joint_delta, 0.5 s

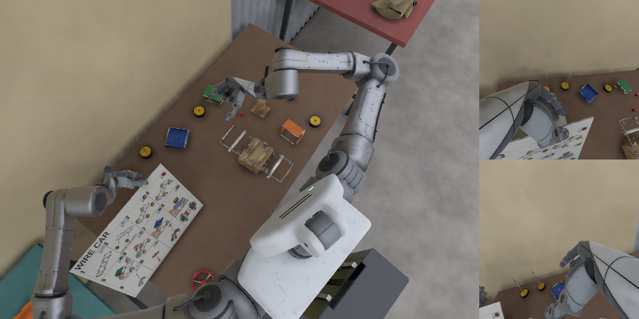R joints 37 83 -16 131 -107 53 -85, 513 -184 380, 19 74 -65, 97 -26 -2, 57, tips 10 1 134, 16 101 136, 7 47 81, -10 43 71. L joints 52 67 -40 108 -91 72 -104, 545 156 277, -30 -64 -70, -86 -14 49, 23, tips 15 -30 134, 25 -70 135, 6 -69 135, -11 -68 131. Torso joints 694. Base. Camera 109 153 1204, 25 -28 -93, -72 -70 1

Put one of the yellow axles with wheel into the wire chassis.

R544314361405343505459501t500500500i500500500m500500500r500500500 L524496504476516519489506t500503500i500497500m500496500r500494500 B500500500
